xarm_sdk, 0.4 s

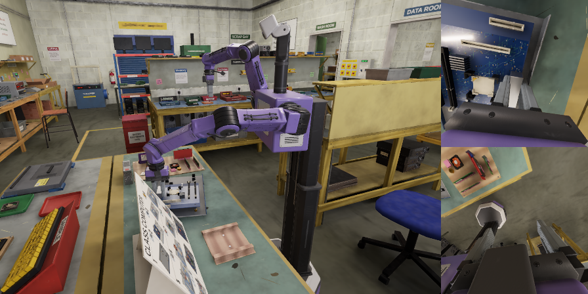R 349 -473 386, 0 0 -100, 0 -100 0, 94. L 638 171 46, 0 0 -100, 100 -1 0, 22. Base. Camera 479 1141 599, -11 -93 -34, -99 12 -2
right.set_servo_cartesian([349.0, -472.9, 385.8, -180.0, 0.0, 0.0])
right.set_gripper_position(850)
left.set_servo_cartesian([638.4, 170.8, 45.7, 179.9, 0.0, 89.5])
left.set_gripper_position(197)
base.move(0.0, 0.0, 0.0)

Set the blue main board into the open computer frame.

right.set_servo_cartesian([348.6, -472.5, 386.1, -180.0, 0.0, 0.0])
left.set_servo_cartesian([637.4, 174.4, 38.3, 180.2, -0.3, 89.0])
left.set_gripper_position(4)
